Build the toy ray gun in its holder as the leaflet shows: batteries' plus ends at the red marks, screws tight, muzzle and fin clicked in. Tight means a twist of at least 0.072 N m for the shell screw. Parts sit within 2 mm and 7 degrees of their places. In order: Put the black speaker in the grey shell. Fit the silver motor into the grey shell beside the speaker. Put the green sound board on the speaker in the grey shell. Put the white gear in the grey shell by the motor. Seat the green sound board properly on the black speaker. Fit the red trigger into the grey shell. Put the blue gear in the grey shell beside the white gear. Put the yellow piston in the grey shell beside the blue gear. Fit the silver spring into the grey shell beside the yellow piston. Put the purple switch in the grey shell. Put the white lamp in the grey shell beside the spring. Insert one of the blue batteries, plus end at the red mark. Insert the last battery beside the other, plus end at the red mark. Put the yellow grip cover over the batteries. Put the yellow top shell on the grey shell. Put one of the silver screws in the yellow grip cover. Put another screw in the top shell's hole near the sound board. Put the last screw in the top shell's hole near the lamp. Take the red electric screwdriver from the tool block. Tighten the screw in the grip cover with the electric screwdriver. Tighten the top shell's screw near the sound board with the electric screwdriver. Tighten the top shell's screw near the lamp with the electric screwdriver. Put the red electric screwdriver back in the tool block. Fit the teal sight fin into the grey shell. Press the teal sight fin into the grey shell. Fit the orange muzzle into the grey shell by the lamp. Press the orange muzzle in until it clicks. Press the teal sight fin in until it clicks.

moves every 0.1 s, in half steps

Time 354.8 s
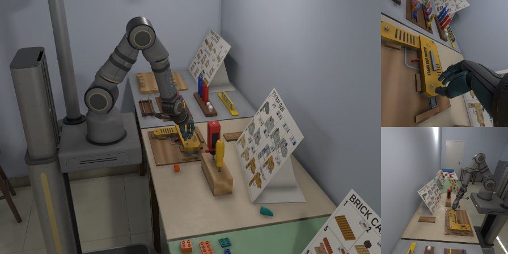C528 R494706619504600502555496583014t513526605i520553606m506552605e458587578

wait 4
R502500499
hold
R501500502
hold
hold
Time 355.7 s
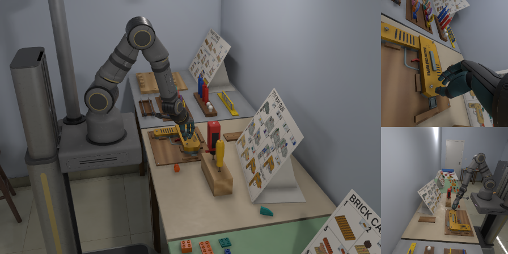C528 R494706619504600502555496583014t513526605i520553606m506552605e457587577

hold
hold
R509476489500492500500t500496500i500504500m500505500
R519452478500484500500t500490500i500510500m500510500
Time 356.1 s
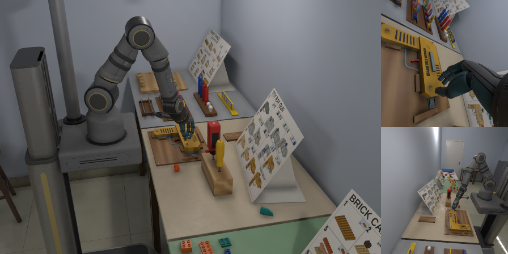C528 R494705619504600502554496584015t513525605i520553606m506553605e457587577

R530430463500478500500t500485500i500515500m500515500
R536420457498474501500t500482500i500517500m500517500e444470485
R538412453498470501500e443472505
R539404450497466502500
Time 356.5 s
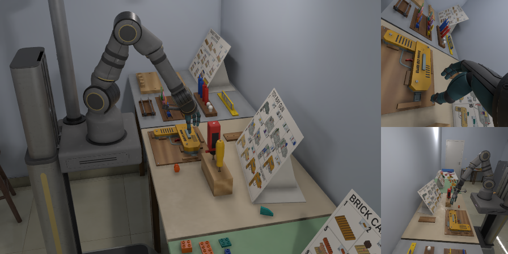C528 R501690612504600503540495592053t512507605i520572606m506572605e448582573

R538398445496464505500
R539394443496464505500
R539394443495464503500
R540394444497464502500
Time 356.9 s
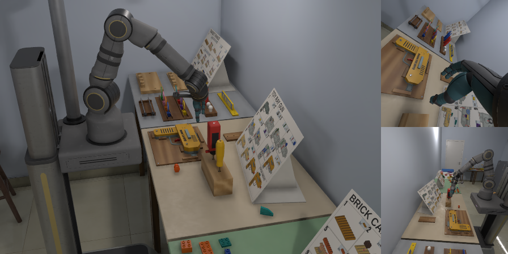C528 R507673603502600502520498598056t513504605i520573606m506573605e442580574

R542396440497462502500
R544402437498462504500
R548428424498460504500
R548466410499456503500
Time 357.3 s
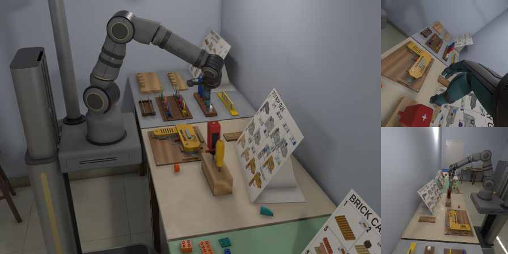C528 R514658592501600501498499600056t512504605i520573606m506573605e445581572

R542502409498460501500
R534524419498468501500
R524526446500478500500
R511518471500488500500
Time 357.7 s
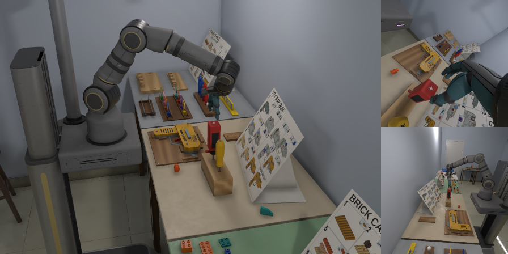C528 R520661579500600500480500598056t512504605i520573606m506573605e455587567

hold
hold
hold
R500502500
R498522504
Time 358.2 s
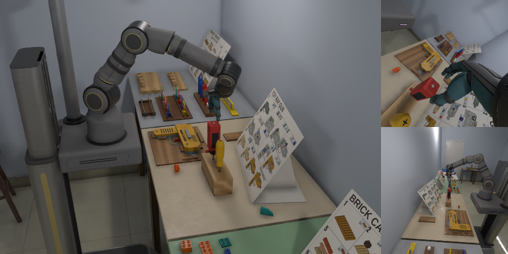C528 R520661579500600500479500598056t512504605i520573606m506573605e456588566

R496544505501502497500
R496560505e509508489
R498564504
R498562501
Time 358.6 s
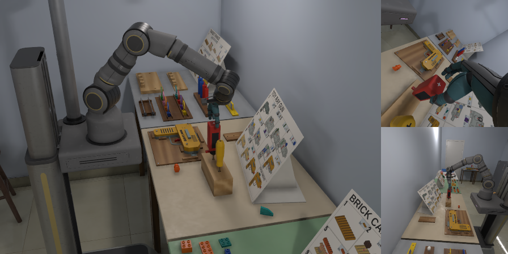C528 R519670579501600500480500598056t512504605i520573606m506573605e458589565

R498556501
R500538500
hold
hold
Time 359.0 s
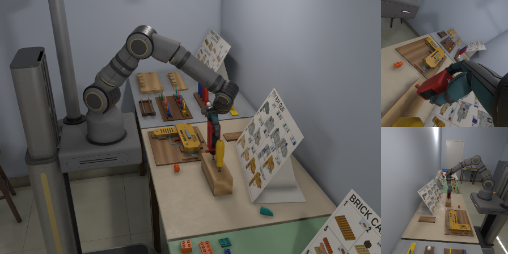C528 R519677579501600501480500598056t512504605i520573606m506573605e460591564

Rt500501500i500498500m500497500
R500500500t500503500i500496500m500495500
hold
Rt500503500i500496500m500495500
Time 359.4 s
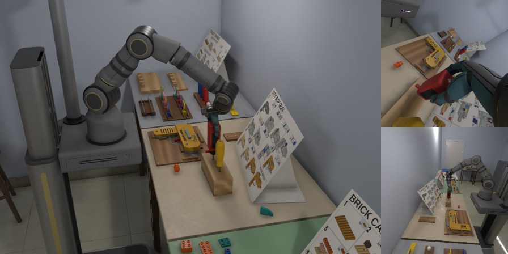C528 R519677580501600500480500598051t513506605i520570606m506569605e460591564

Rt500503500i500496500m500495500
Ri500495500m500495500
Rt500503500i500495500m500495500
Rt500503500i500495500m499500500
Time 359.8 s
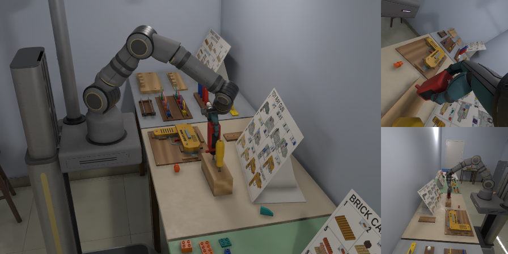C528 R519677580501600500480500598043t513509605i520565606m506564605e460591564

Rt500504500i500494500m500502500
Rt500504500i500499500
Rt500500499i500498500m500499500
Rt501514498i499492498m500492498
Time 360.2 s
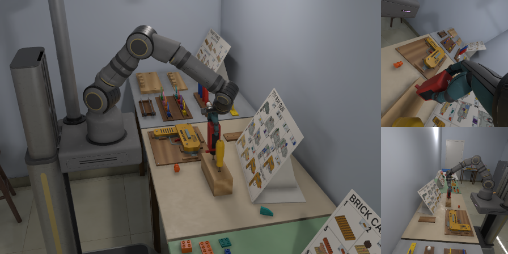C528 R519677580501600500480500598041t513511605i520564606m506566605e460591564

Rt502527493i498484496m499485496
Rt503537488i497479494m499482494
R500496500
R500480500t504537487i498478494m499482494
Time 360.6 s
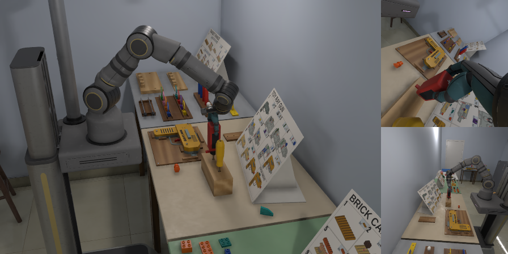C528 R519677580501600501480500598036t512514604i519562605m505562605e460591564

R500460500
R502444499
R500436500
R500434500
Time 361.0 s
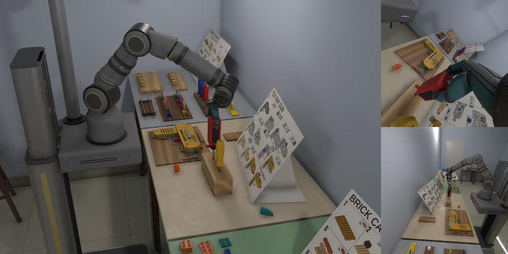C528 R519670580501600500480500598036t513513605i520561606m504562605e458589565

R500434500
R500436500
R500442500
R500460500
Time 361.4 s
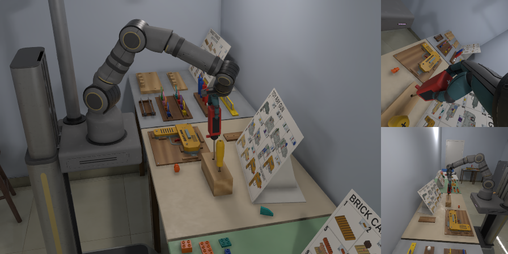C528 R519660580501600500480500598036t513513605i520561606m504562605e455586566

hold
hold
hold
hold
R484494526500492500500
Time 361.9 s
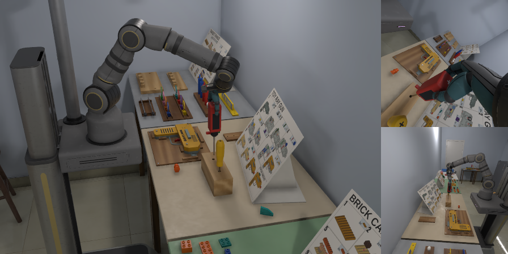C528 R519657580501600500480500598036t513513605i520561606m504562605e454586567

R468490556500486500500
R450484587500478500500
R439482606501472502500
R434480617501468502500
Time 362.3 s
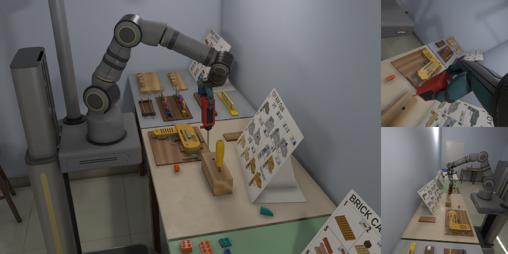C528 R512656592501600501469500595036t513513605i520561606m504561605e449583571

R431480619501468502500
R428484619500468500500
R424490616498468501500
R418500611498466501500
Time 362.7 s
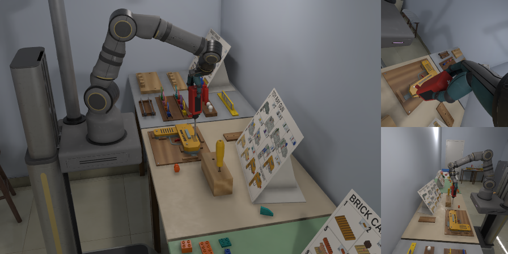C528 R501653612501600500452500588036t513513605i520561606m504561605e443580576

R412508605501466502500
R407516601501468502500
R405522598501468502500
R402524595500468500500
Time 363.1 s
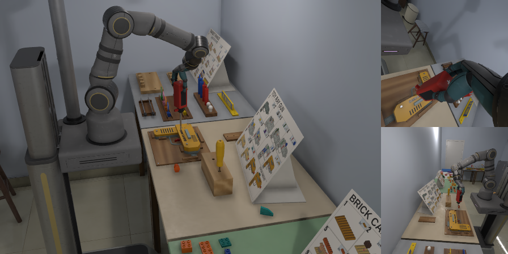C528 R486656630500600500436500577035t513513605i520561606m504561605e440579581

R401526593500468500500
R401526593500468500500
R403526592501468502500e516508520
R415522581501472502500
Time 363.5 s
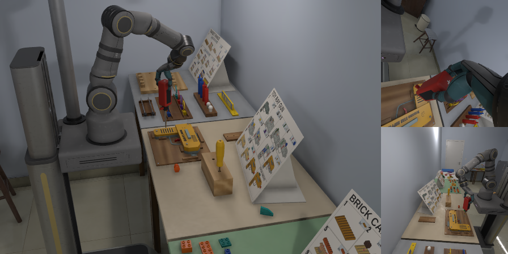C528 R469661646500600500423500564035t513513605i520561606m504561605e440579584

R432516568501478502500t503538486i497478493m500483493
R456508542502486499500
R477502520
hold
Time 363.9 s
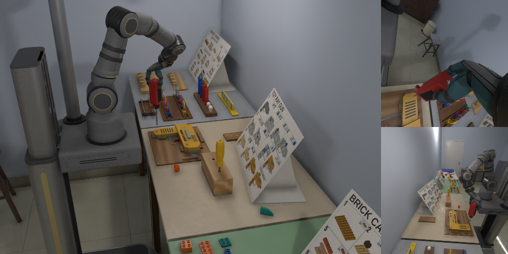C528 R460663655500600500417500556035t512513605i519561606m505561605e442580587

hold
hold
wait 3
R502498496
hold
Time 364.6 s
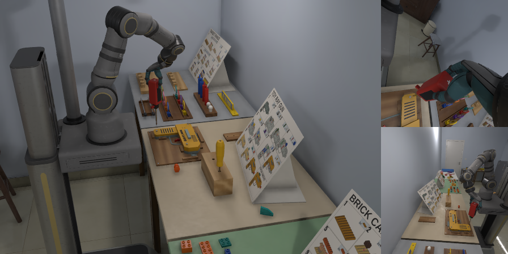C528 R460663655500600500417500555035t512513605i519561606m505561605e442580587

hold
hold
R502512496
R503526493
R503528493
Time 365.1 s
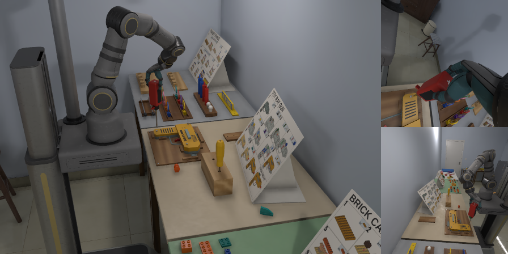C528 R460665654500600500417500555035t512513605i519561606m505561605e443581587

R501522494
R501516497
R501512497
R502512499
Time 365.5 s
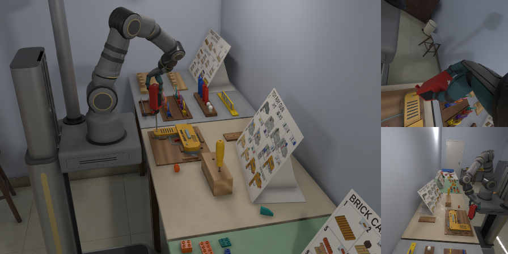C528 R460669654500600500417500555035t512513605i519561606m505561605e445581588

R502510499
R501508497
hold
hold
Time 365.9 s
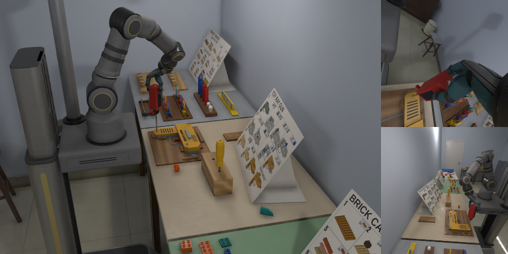C528 R460670654500600500417500555035t511513605i519561605m505561605e445582588

R502508499
hold
hold
hold
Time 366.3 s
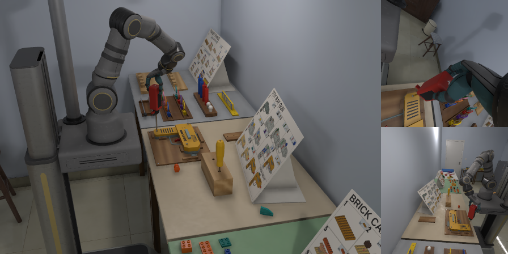C528 R460670654500600500417500555035t511513604i519561605m505561605e445582588

hold
hold
hold
hold
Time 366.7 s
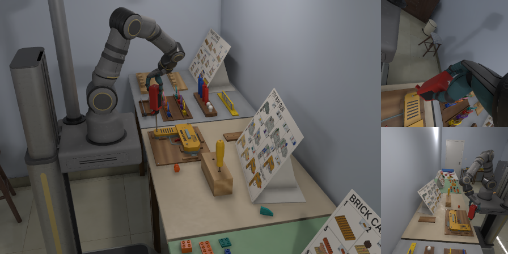C528 R460670654500600500417500555035t511513604i519561605m505561605e445582588

hold
hold
hold
R502508499
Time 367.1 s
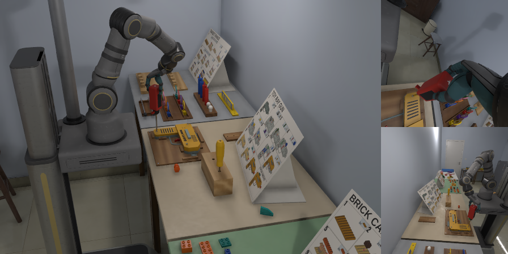C528 R460670654500600500417500555035t511513604i519561605m505561605e445582588

hold
hold
hold
hold
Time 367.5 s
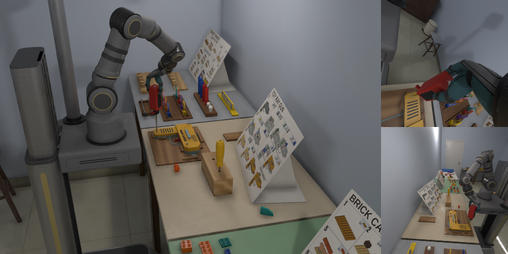C528 R460670654500600500417500555035t511513604i519561605m505561605e445582588

hold
hold
hold
hold
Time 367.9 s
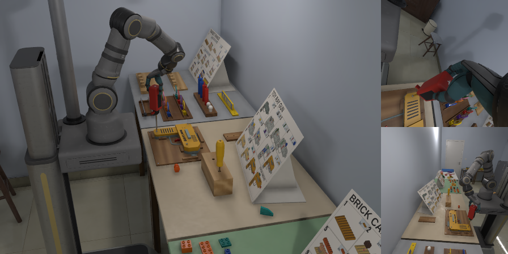C528 R460670654500600500417500555035t511513604i519561605m505561605e445582588

hold
hold
hold
hold
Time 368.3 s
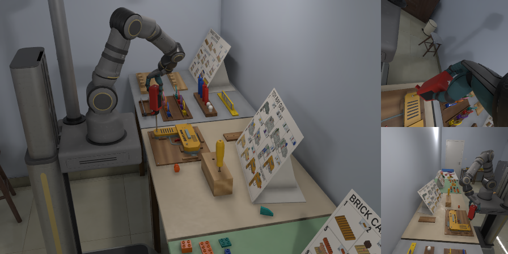C528 R460670654500600500417500555035t511513604i519561605m505561605e445582588

R503506498
hold
hold
R502506499
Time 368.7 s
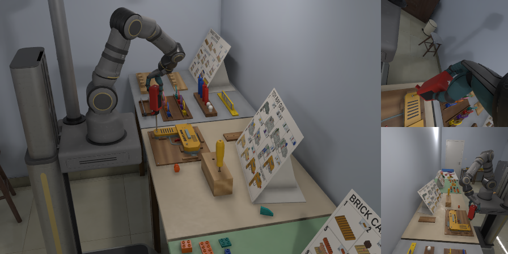C528 R460671654500600500417500555035t511513604i519561605m505561605e445582588

hold
Rt505538486m500484494
hold
hold
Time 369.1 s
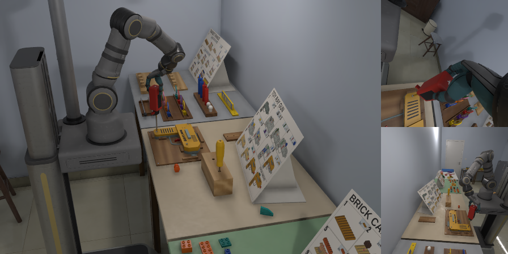C528 R460671654500600500417500555035t511513604i519561605m505561605e446582588

hold
R501506497
hold
hold
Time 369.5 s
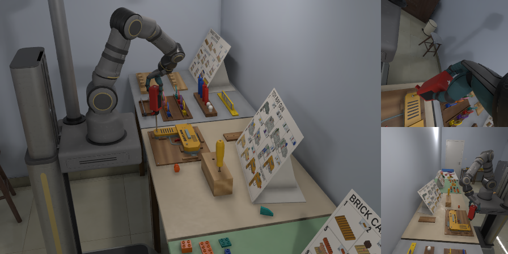C528 R460671654500600500417500555035t511513604i519561605m505561605e446582588

hold
hold
R504506499
Rt508537486i498479493
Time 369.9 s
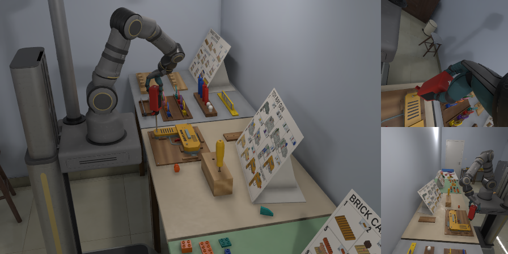C528 R460671654500600500416500555035t508514604i520561605m506562605e446582588

hold
Rt513537487m499481494
hold
Rt518538487
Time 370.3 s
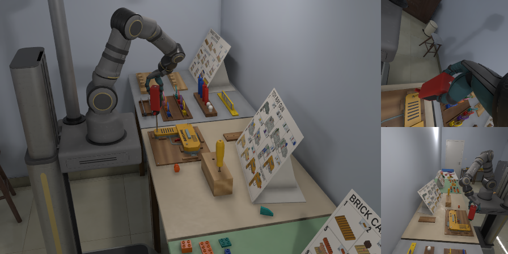C528 R460671654500600500416500554034t501514603i521558605m508563605e446582588

Rt520538487m497480493
Rt524538487
Rt525538486m496479493
R504504499t526538486
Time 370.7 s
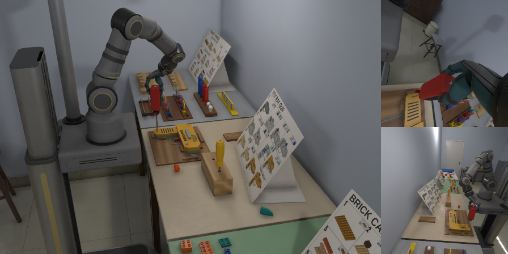C528 R460671654500600500415500553033t499515603i521557605m508563605e446582588

Rt527539485
hold
hold
hold
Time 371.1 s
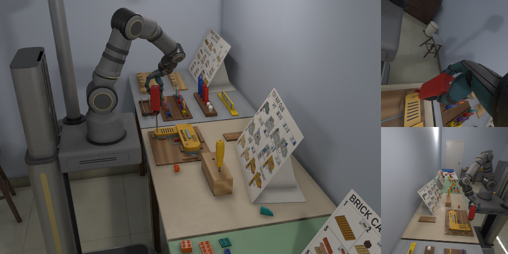C528 R460671654500600500415500553034t502514603i521558605m507563605e446582588

R503500498500492500500
R503496498500476500500
R504494499500464500500
R504492499499460498500
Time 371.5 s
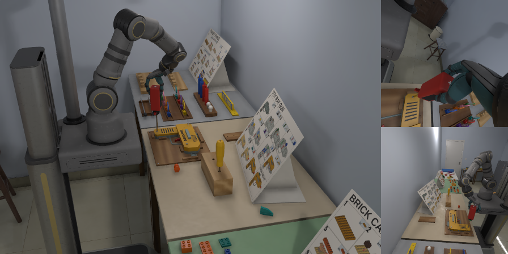C528 R460671654500600501409499542035t506513604i521559605m506563605e449584590

R503492498499460498500t521540484i496480493e515512522
R503494498500462500500e508510526
R502494496500462500500t517540484m498482493
R503496498500460500500e502510532
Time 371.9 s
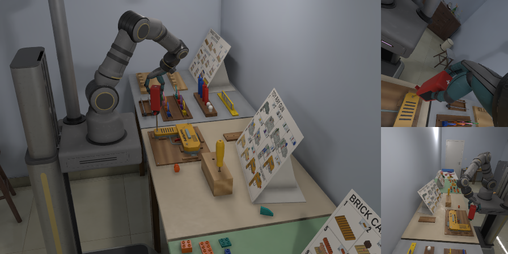C528 R460670654500600500402500521036t514512605i519560605m505561605e451586594

R502496496500460500500
R501496497500460500500m500486495e496510534
R501496497500460500500t507540485
R502496499500462500500t503539486e487508535
